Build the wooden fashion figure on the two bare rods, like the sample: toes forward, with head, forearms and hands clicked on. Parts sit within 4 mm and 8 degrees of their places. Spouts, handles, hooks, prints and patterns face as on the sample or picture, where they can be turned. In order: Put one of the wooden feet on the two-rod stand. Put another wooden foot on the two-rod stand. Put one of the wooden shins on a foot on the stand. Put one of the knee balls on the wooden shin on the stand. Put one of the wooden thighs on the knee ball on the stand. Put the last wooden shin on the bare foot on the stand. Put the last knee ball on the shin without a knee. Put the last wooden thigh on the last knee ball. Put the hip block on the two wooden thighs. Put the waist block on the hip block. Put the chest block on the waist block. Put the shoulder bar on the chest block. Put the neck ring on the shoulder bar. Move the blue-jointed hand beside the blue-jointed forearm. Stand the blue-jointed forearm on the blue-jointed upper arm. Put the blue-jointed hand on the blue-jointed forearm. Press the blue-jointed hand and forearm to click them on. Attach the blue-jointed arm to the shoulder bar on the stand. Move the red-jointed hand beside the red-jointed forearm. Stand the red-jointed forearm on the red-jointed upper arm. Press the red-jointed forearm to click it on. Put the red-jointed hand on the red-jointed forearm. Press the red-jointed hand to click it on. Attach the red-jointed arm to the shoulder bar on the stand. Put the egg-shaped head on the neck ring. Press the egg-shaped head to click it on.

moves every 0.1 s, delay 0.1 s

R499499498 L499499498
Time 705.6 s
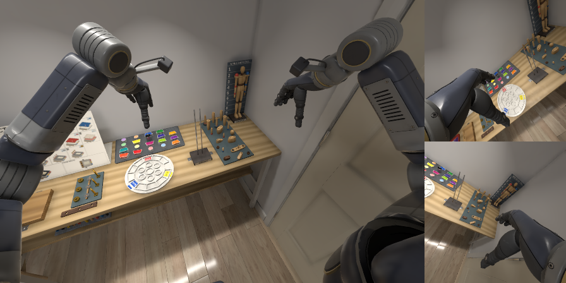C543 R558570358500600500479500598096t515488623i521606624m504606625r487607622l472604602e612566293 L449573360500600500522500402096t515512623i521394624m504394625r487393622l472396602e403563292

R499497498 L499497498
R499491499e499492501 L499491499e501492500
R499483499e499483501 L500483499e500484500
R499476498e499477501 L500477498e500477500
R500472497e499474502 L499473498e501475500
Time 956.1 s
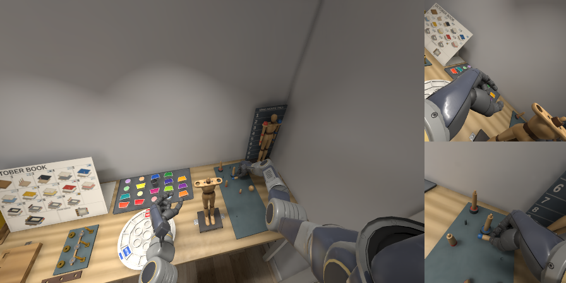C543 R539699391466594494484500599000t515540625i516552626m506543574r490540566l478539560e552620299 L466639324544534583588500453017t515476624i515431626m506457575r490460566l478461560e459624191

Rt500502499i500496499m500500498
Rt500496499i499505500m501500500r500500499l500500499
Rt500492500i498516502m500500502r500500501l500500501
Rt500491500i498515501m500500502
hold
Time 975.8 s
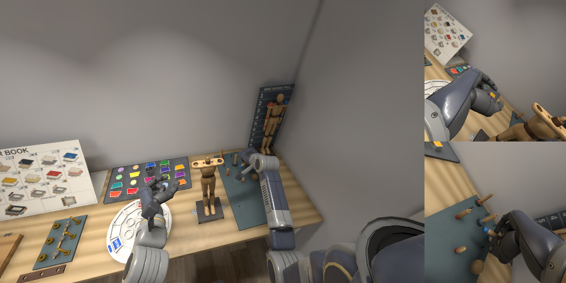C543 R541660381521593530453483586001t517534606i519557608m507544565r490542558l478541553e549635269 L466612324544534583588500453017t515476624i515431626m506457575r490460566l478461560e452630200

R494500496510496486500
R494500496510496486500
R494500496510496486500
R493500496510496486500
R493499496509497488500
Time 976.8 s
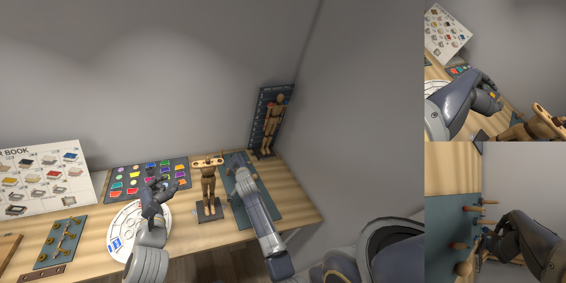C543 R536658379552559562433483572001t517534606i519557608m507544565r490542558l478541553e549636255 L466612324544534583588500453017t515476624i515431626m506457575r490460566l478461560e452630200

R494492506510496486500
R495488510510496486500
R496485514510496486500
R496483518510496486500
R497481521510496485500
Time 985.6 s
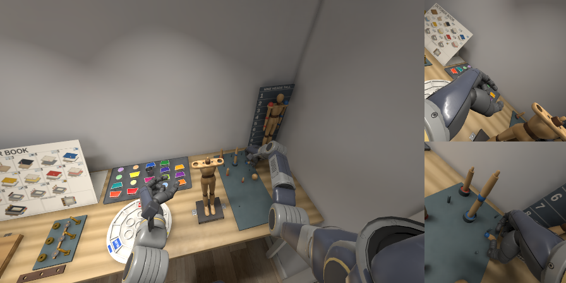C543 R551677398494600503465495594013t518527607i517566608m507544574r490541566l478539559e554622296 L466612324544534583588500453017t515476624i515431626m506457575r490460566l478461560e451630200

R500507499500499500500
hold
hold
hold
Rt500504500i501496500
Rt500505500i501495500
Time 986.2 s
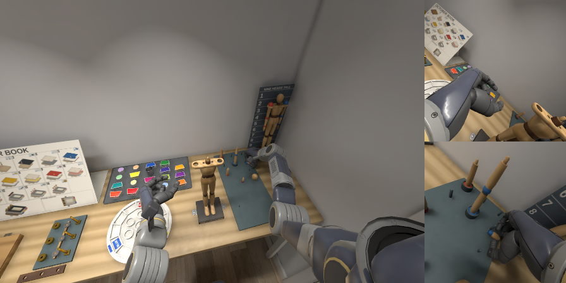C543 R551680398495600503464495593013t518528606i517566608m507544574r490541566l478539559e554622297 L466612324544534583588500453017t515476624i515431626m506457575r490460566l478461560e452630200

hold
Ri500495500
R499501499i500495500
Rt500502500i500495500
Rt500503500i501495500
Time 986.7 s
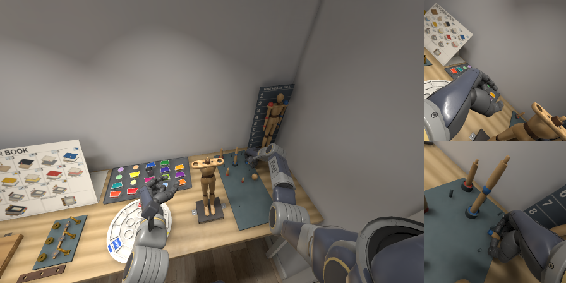C543 R551680398495600503464495593005t517531606i518559608m507544574r490541566l478539559e554622297 L466612324544534583588500453017t515476624i515431626m506457575r490460566l478461560e451630200

Rt500499500i500499499
Rt500502499i500498498m500500499r500500499l501500499
Rt500503499i500497498m500500497r500500497l501500497
hold
Rt501503499i501496499m500500497r500500497
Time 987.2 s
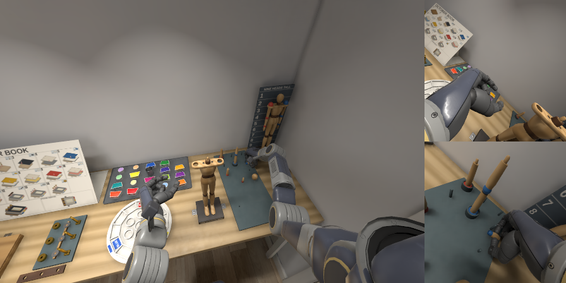C543 R551680398495600503464495593003t517533606i519557607m507544573r490541565l479539558e554622297 L466612324544534583588500453017t515476624i515431626m506457575r490460566l478461560e451630200

Rm500500497r500500497l500500498
Rm500500497l500500498
Rt500502499m500500497r500500497l500501498
hold
R499499499m500500497r500501498l500501498
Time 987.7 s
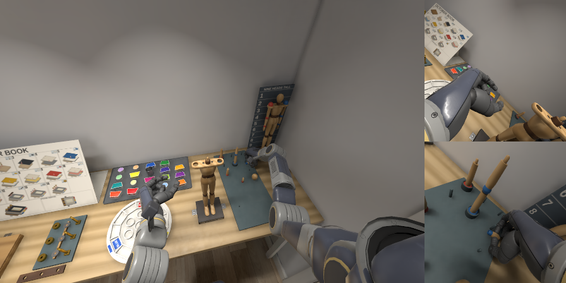C543 R551680398495600503464495593002t518534606i519557608m507544568r490540560l479540554e554622297 L466612324544534583588500453017t515476624i515431626m506457575r490460566l478461560e451630200

R499497499
R499495499
R499492499m500501499r500501499l500501499
R499490498
R500490498
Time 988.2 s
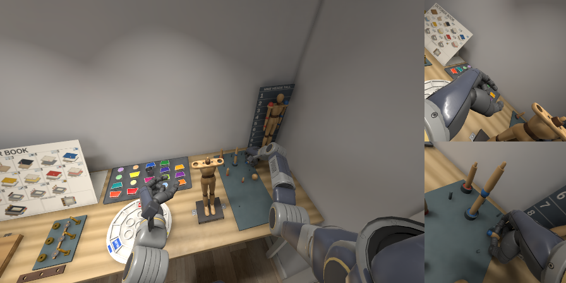C543 R551678397495600503464495593002t518534606i519556608m507544565r490542558l478541552e554622297 L466612324544534583588500453017t515476624i515431626m506457575r490460566l478461560e451630200

R500490499
R500490499
Rt500503499i500497499r499501499
hold
R499499499t500504502i500498502m499499510r500498508l501497507
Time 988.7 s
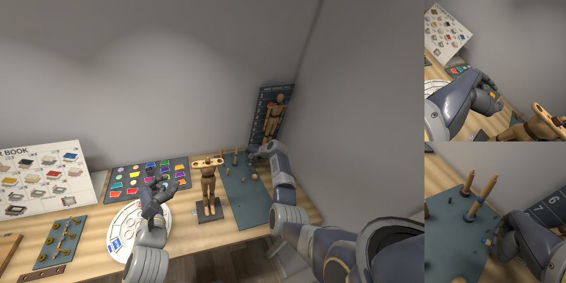C543 R551674397495600503464495593000t518536605i519552606m507545565r490542557l478542552e554622296 L466612324544534583588500453017t515476624i515431626m506457575r490460566l478461560e451630200

Ri500499502
Rt500503501
Rt500504500l500500502
Rt500502499i500497499m501500500
Rt500502498i500496498m500500497r500500498l500501498
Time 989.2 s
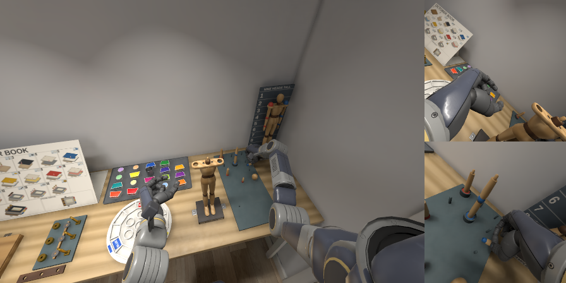C543 R551674397495600503464495593000t518540607i519552608m506544574r490540566l479539559e554622296 L466612324544534583588500453017t515476624i515431626m506457575r490460566l478461560e451630200

Rr500500497
Rm500500497l501500497
Ri500498499m500500498r500500498l501500498
Rt500500499i500502499l500500499
Rt500494501i499509500m500500502r500500502l500500502
Rt500489502i498514500m500499503r500501503l500500502
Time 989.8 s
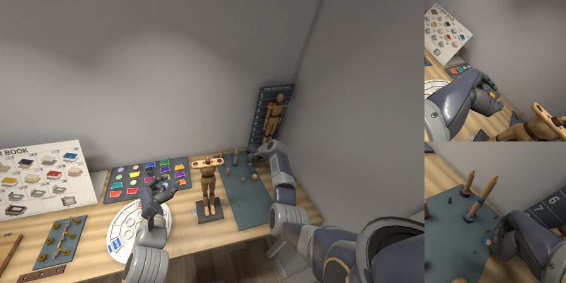C543 R551674397495600503464495593000t517539606i519551608m506544570r490540562l479539556e554622296 L466612324544534583588500453017t515476624i515431626m506457575r490460566l478461560e451630200

Rt500490501i498513501m500499503l500499502
Ri499508500m500500502r500500502l500500502
hold
hold
hold
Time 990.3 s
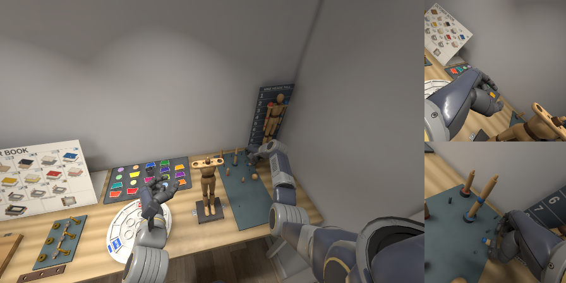C543 R551674397495600503464495593011t517529607i517566608m506543574r490540566l479539559e554622296 L466612324544534583588500453017t515476624i515431626m506457575r490460566l478461560e451630200

R500500496500502500500
R501502493500504500500
R501505492501505500500
R501506493501504500500
R501508495500503500500
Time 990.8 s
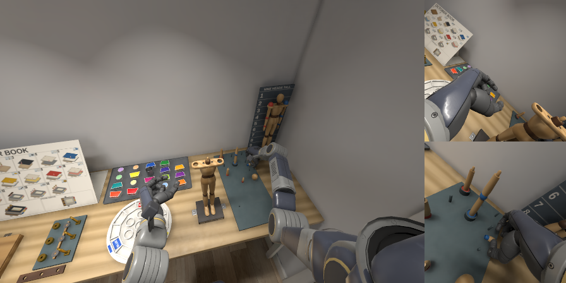C543 R551676395495600504469495595011t517528607i517566608m506543574r490540566l479539560e553624293 L466612324544534583588500453017t515476624i515431626m506457575r490460566l478461560e451630200

R501508498
R500508499
R500505499
R500502499
hold
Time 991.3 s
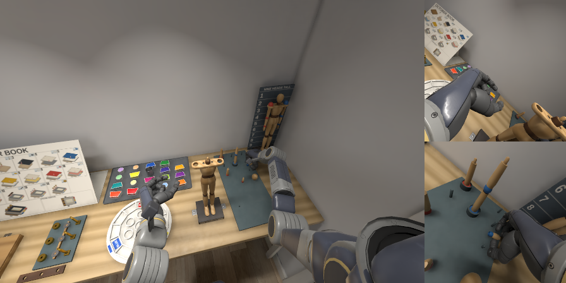C543 R552680394495600504471495595011t517528607i517566608m506543574r490540566l479539560e553625292 L466612324544534583588500453017t515476624i515431626m506457575r490460566l478461560e451630200

Rt500499500
hold
Rt500504500i500497500
Rt500505500i500495500
hold
Ri501495500
Rt500501500i501495500
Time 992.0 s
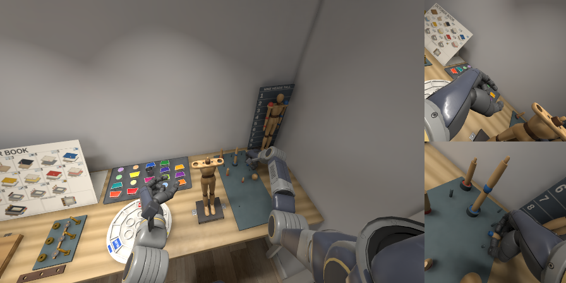C543 R552680395495600504471495595006t517532607i518562608m506543574r490540566l479539560e553625292 L466612324544534583588500453017t515476624i515431626m506457575r490460566l478461560e451630200

Rt500501500i501495500
Rt500502500i499500500
Rt500500499i500498499
Rt500501498i500498498m500500497r500500497l500500498
R501500501500501500500t501501498i501496498l501500497
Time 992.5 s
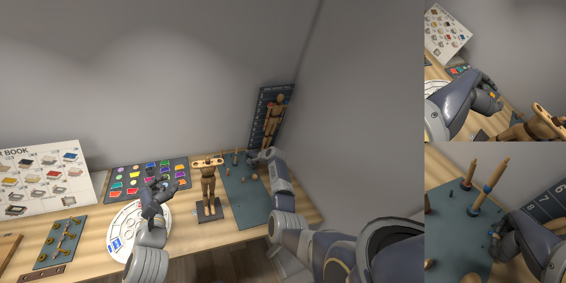C543 R552680395495600504471495595003t517534607i518559608m506543574r490540566l479539560e553625292 L466612324544534583588500453017t515476624i515431626m506457575r490460566l478461560e451630200

R502500503500503500500m500500497
R503499504500504500500t500502500m500500497r500500497l501501497
R503499505500504500500m500500497
R502499506500503500500t499501500m500500497
R501500507500502500500r499501498l500500499
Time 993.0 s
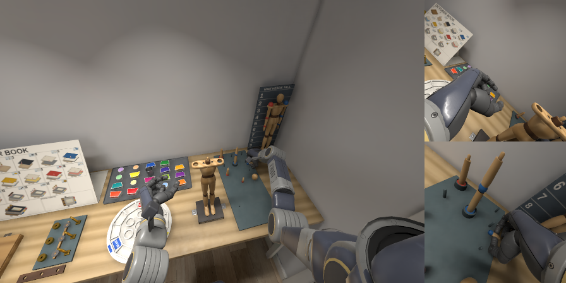C543 R553680397495600504475495597002t518534606i519558608m506543569r490540561l479540555e553624294 L466612324544534583588500453017t515476624i515431626m506457575r490460566l478461560e452630200

R500500506501502500500
R499499504501502500500t500502500
R499499502i500498500
hold
hold
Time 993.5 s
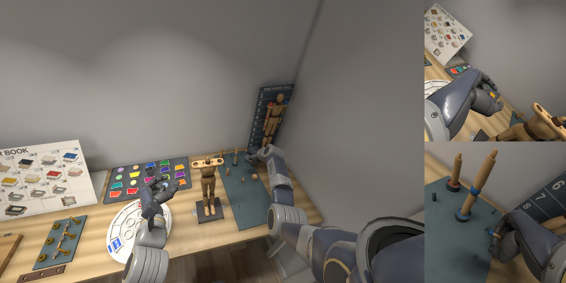C543 R553680400495600505479494598000t518535606i519557607m507543567r490541560l479540554e553622296 L466612324544534583588500453017t515476624i515431626m506457575r490460566l478461560e451630200

Rt500502499i500497499
hold
hold
Rt500501500i500499500
Rt500500501i500501500
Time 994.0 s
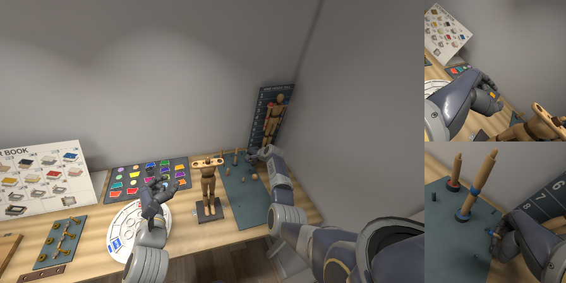C543 R553680400495600505479494598000t518535606i519556608m507543567r490541560l479540554e553622296 L466612324544534583588500453017t515476624i515431626m506457575r490460566l478461560e451630200

Rt500498500i500502500
Rt500497501i500503500
Rt500495501i499504500
Rt500493502i499507500m500500501r500500501l500500501
Rt500492502m500500504r500499503l500499502
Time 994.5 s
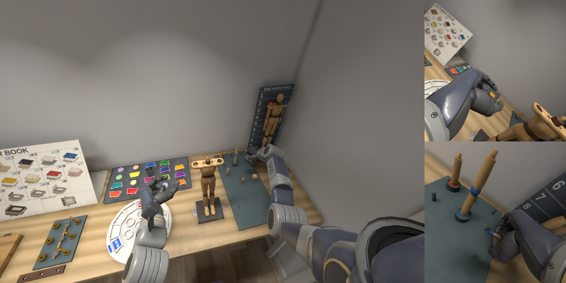C543 R553680400495600505479494598003t518533606i518559608m507543567r490541560l479540554e553622296 L466612324544534583588500453017t515476624i515431626m506457575r490460566l478461560e452630200

Rt500493501m500500505r500499505l500499504
Rm500500505
Rt500496500
Rr500500502l501500501
Rt499497501m500500501l501500501
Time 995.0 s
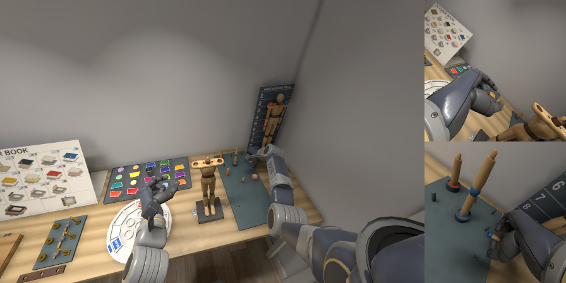C543 R553680400495600505479494598013t518527606i518565608m507543573r490540565l478539558e553622296 L466612324544534583588500453017t515476624i515431626m506457575r490460566l478461560e452630200

Rt499498500
hold
hold
R499499497500499500500t500499501
R498498495500497500500
R496498494500497500500t500500501
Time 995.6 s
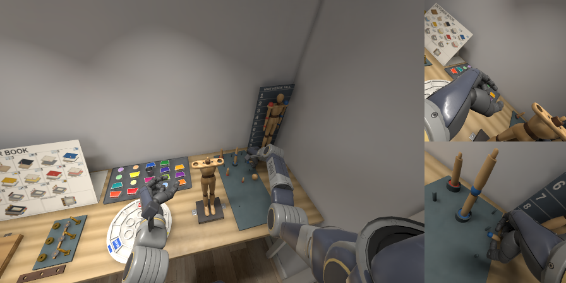C543 R553680399495600504478495597013t517526605i518565608m507543574r490540566l479539559e553622296 L466612324544534583588500453017t515476624i515431626m506457575r490460566l478461560e452630200

R493498496500498500500
R493499497500498500500t500500501
R494499498t501501501
Rt501503500
hold
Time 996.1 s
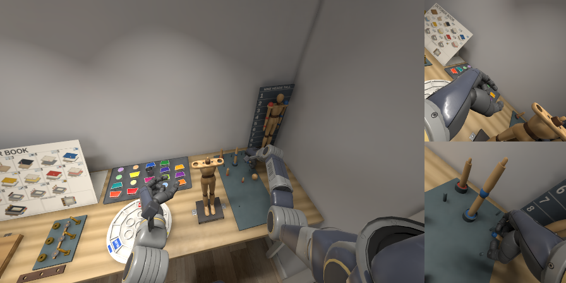C543 R551680398495600504474495596013t517526607i518565608m507543574r490540566l479539559e552623295 L466612324544534583588500453017t515476624i515431626m506457575r490460566l478461560e452630200

Rt501503500
hold
Rt500501500
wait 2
R499500500500504500500t500499500
R499501500501507500500
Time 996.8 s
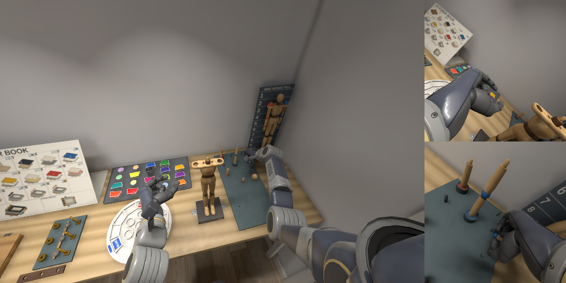C543 R550680398495600504475495597010t517529606i518565608m507543574r490540566l479539559e552623295 L466612324544534583588500453017t515476624i515431626m506457575r490460566l478461560e451630200

hold
R500501499500502500500
hold
hold
R499501499t500504500i500496500
Ri500495500
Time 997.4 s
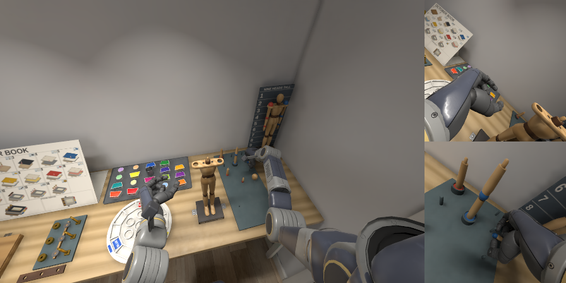C543 R550680398495600505481495598010t517529606i518565608m507543574r490540566l479539559e551624294 L466612324544534583588500453017t515476624i515431626m506457575r490460566l478461560e452630200

Ri501495500
Rt501503500i501495500
Ri501495500
Rt500503501i500495500
Rt500503501i500497500
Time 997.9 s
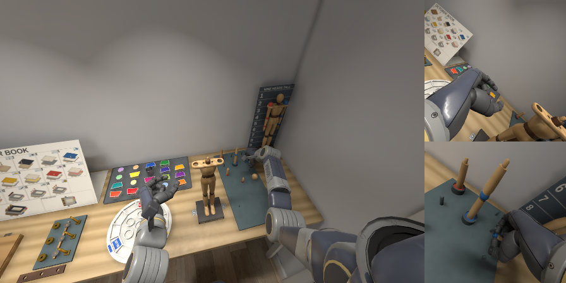C543 R550680398495600505481495598004t517532606i519558608m507543574r490540566l479539559e551624294 L466612324544534583588500453017t515476624i515431626m506457575r490460566l478461560e452630200

Rt500501500i500499499
Rt501503498i501497497m500500498r500501498l500501498
Rm500500497r500500497l501500497
Rt501504498i501496498m500500497
Rm500500497r500500497l501500498
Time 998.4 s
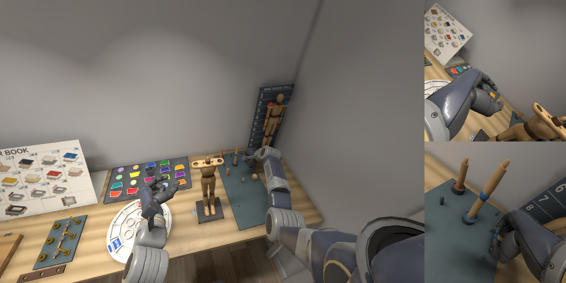C543 R550680398495600505481495598001t517534606i519557607m507543572r490540564l479540558e551624294 L466612324544534583588500453017t515476624i515431626m506457575r490460566l478461560e452630200

Rm500500497r500500497l500500498
Rt500502499m500500497l500500498
Rm500500497r500500497l500500498
hold
R500499499m500500497r500501498l500501498
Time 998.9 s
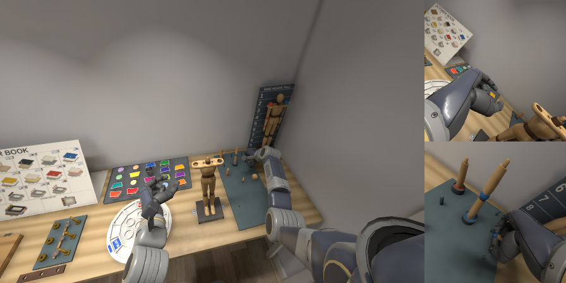C543 R550681398495600505481495598001t518535605i519557608m507543567r490540560l479539554e551624294 L466612324544534583588500453017t515476624i515431626m506457575r490460566l478461560e452630200

R500497499
R500494499i500496499m500501498r500501499l500501499
R500492499t500501500i500497499m500501500r500502500l500501500
R500490499m500501502r500501501l500500501
R499489499
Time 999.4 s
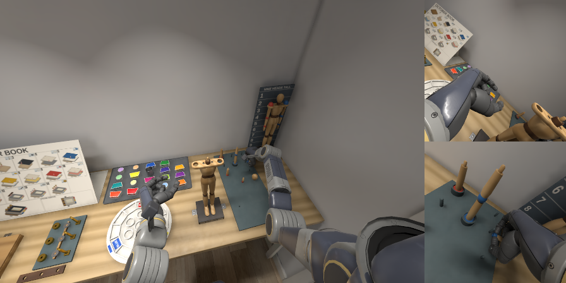C543 R550678398495600505481495598001t518534606i518557608m507544565r490542558l478541553e551624294 L466612324544534583588500453017t515476624i515431626m506457575r490460566l478461560e451630200

R499489499t500501499m500500502l501500501
R500490499
R500490499
R500490500
hold
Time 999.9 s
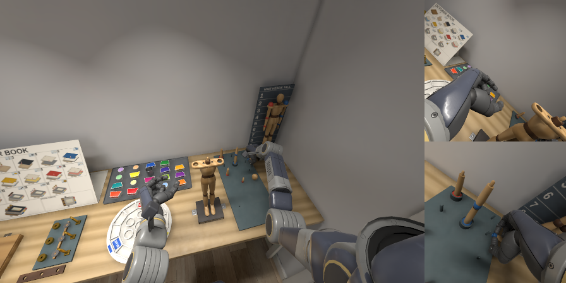C543 R550673398495600505481495598001t518534606i518557608m507544567r490542560l479541554e551624293 L466612324544534583588500453017t515476624i515431626m506457575r490460566l478461560e452630200

hold
hold
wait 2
R499498497501499497500
R498498495503498495500
R496499492505497492500
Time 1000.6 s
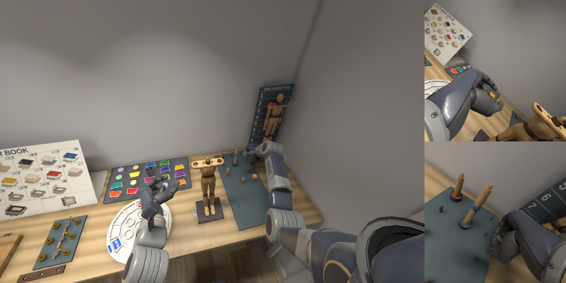C543 R550672398497600505480494598001t518534606i518557608m507544567r490542560l479541554e551624293 L466612324544534583588500453017t515476624i515431626m506457575r490460566l478461560e451630200

R495499490507496489500
R494498489508495487500
R495498489508495487500
R495498489509495487500
R495499489509495486500
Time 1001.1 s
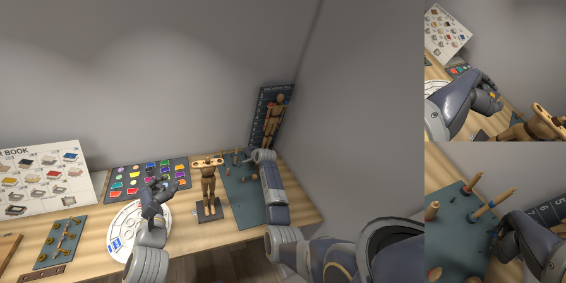C543 R549672394516597518471487595001t518534606i518557608m507544567r490542560l479541554e549630283 L466612324544534583588500453017t515476624i515431626m506457575r490460566l478461560e452630200

R495499489508495486500
R495498489508495487500
R496499489509495487500
R496499489509495486500
R495499489508495486500
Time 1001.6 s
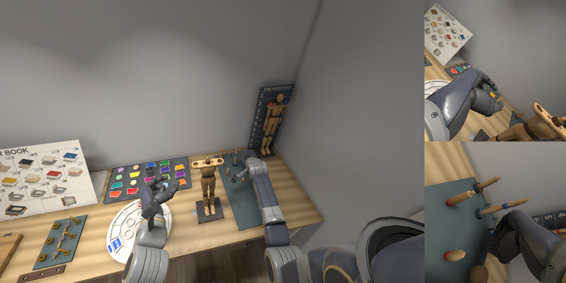C543 R547671389537586536458481589001t518534606i518557608m507544567r490542560l479541554e548634271 L466612324544534583588500453017t515476624i515431626m506457575r490460566l478461560e452630200

R496499489508496487500
R496500490508496488500
R497500491507496488500
R497500492506496491500
R498500494504497494500
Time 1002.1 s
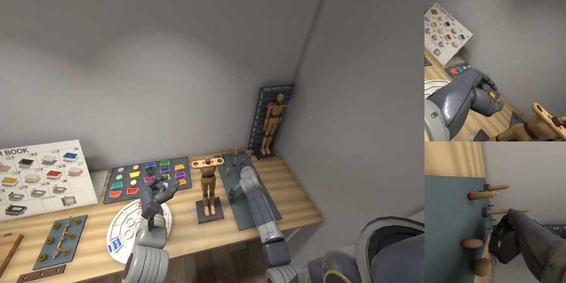C543 R545670384552568551446480582001t518534606i518557608m507544567r490542560l479541554e548636261 L466612324544534583588500453017t515476624i515431626m506457575r490460566l478461560e452630200

R499499497
hold
hold
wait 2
R501499499
hold
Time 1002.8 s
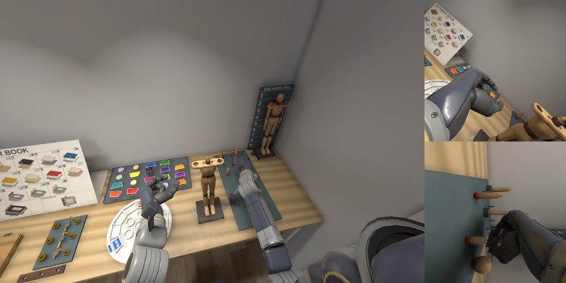C543 R545670383555563555443481580001t518534606i518557608m507544567r490542560l479541554e548636259 L466612324544534583588500453017t515476624i515431626m506457575r490460566l478461560e452630200

hold
hold
R499496500502500498500
R498491501503499496500
R496484502505497492500
R494477503507496489500
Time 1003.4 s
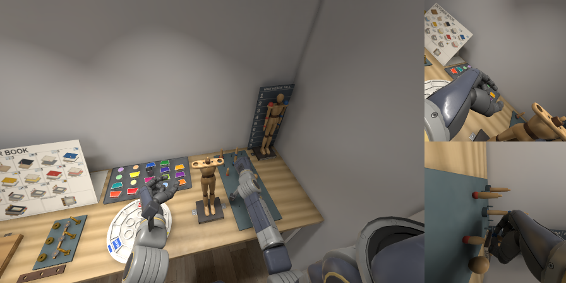C543 R545668384556561556442481579001t518534606i518557608m507544567r490542560l479541554e548636259 L466612324544534583588500453017t515476624i515431626m506457575r490460566l478461560e452630200

R493473504508496488500
R493471505508495487500
R493470505509495486500
R493471505509495485500
R493471505509495486500
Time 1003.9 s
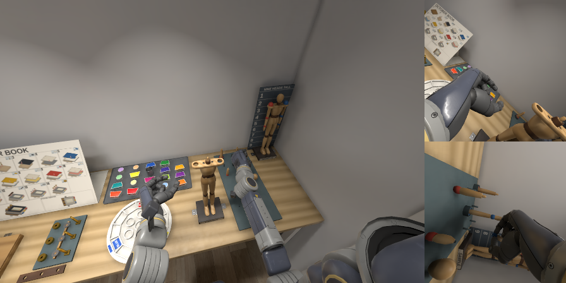C543 R542653387562538569431485571001t518534606i518557608m507544567r490542560l479541554e548636258 L466612324544534583588500453017t515476624i515431626m506457575r490460566l478461560e452630200

R494471506509495486500
R491477509509495486500
R487484513509495486500
R485492515508495488500
R486498515506496490500
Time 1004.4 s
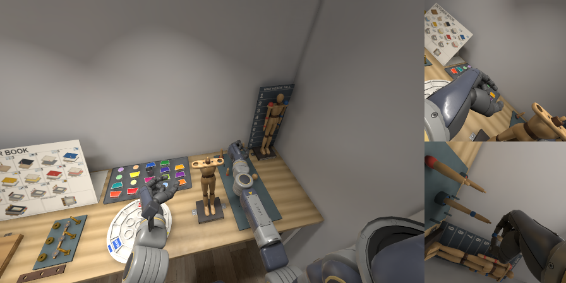C543 R537639392561508578422493562001t518534606i518557608m507544567r490542560l479541554e547636262 L466612324544534583588500453017t515476624i515431626m506457575r490460566l478461560e452630200

R491504510504498494500
R496508503502499497500
R500506499
hold
R500500499
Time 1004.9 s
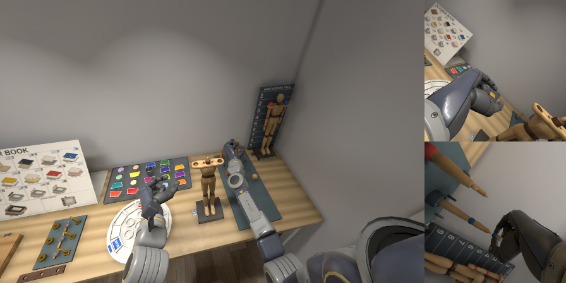C543 R532641397559497581419498559001t518534606i518557608m507544567r490542560l479541554e548635266 L466612324544534583588500453017t515476624i515431626m506457575r490460566l478461560e452630200

hold
hold
hold
R500500499499500502500
R499502498498500504500
R499502498
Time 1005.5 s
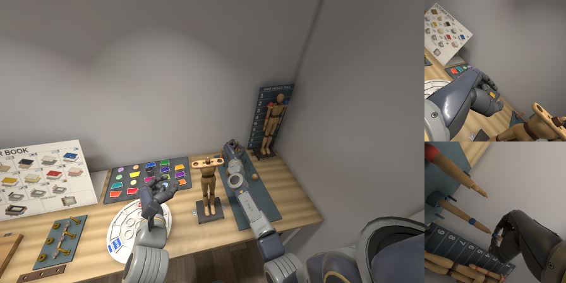C543 R532641397559498581419497559001t518534606i518557608m507544567r490542560l479541554e548635267 L466612324544534583588500453017t515476624i515431626m506457575r490460566l478461560e452630200

R500502499
R500502499
R500502499500500501500
hold
hold
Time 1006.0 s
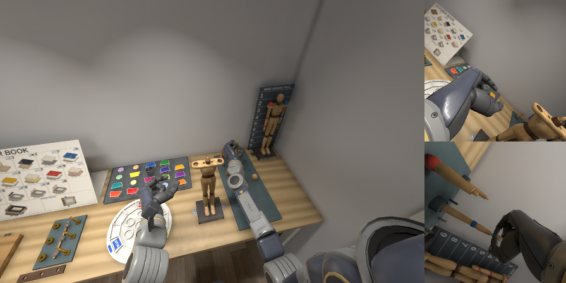C543 R532643397559501581419496559001t518534606i518557608m507544567r490542560l479541554e548635266 L466612324544534583588500453017t515476624i515431626m506457575r490460566l478461560e452630200

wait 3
R500501499
R500502499
R501502499
R500502499
hold
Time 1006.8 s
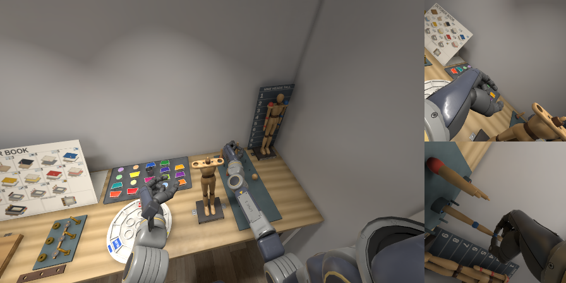C543 R532644397559501581419495559001t518534606i518557608m507544567r490542560l479541554e548635267 L466612324544534583588500453017t515476624i515431626m506457575r490460566l478461560e452630200

R500500499
hold
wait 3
Rt499500500m500500501r500500501l500500501
Rt499500500i500499500r500500501l500500501
Rt500499500i500501500m500500499r500500499l500500499
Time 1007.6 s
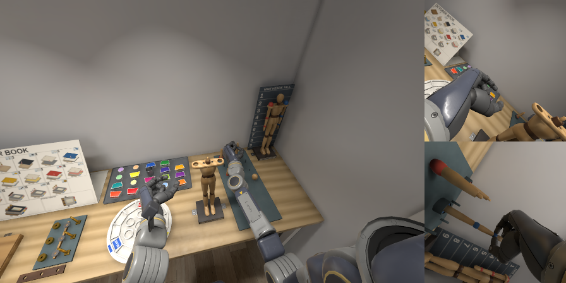C543 R532644397559501581419495559001t518534606i518557608m507544567r490542560l479541554e548635267 L466612324544534583588500453017t515476624i515431626m506457575r490460566l478461560e452630200

Rt501498500i500502500m500500499r500500499l500500499
Rt501496500i500504500
Rt500495500i499504500
Rt500494500i499509500m500500504r500500502l500500502
Ri499507499m500499505r500500503l500500503
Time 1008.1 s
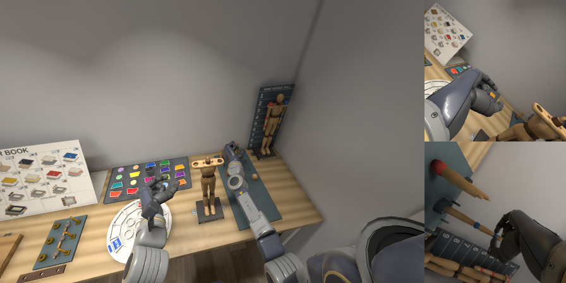C543 R532645397559501581419496559007t518530606i518560608m507544567r490542559l478541554e548635267 L466612324544534583588500453017t515476624i515431626m506457575r490460566l478461560e452630200

Rt500498500m500500506r499500503
hold
R499499498r500500502l500500502
R496498493m499500501r500500502
R493497487
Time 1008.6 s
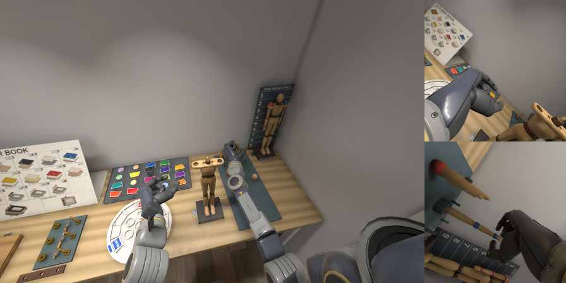C543 R532645397559501581419496559015t518526606i517567607m507544573r490542563l478541557e548635267 L466612324544534583588500453017t515476624i515431626m506457575r490460566l478461560e452630200

R493495484499501504500r500499501l500499501
R495493484497501509500m500500501r500499501
R499492487496502513500l501499501
R502492490496503515500r500499501
R503491492495503516500
